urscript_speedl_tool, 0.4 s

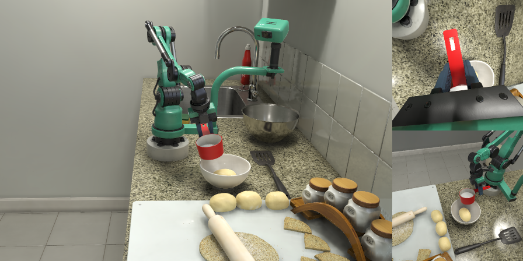R 50 458 1162, 21 95 24, 96 -24 13, 22. Camera 590, 2 36 93, 100 -4 0

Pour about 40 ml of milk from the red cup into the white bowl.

speedl(in_tool([-0.016, 0.185, 0.050, -0.10, 0.02, -0.03]), a=5)
rq_move(252)
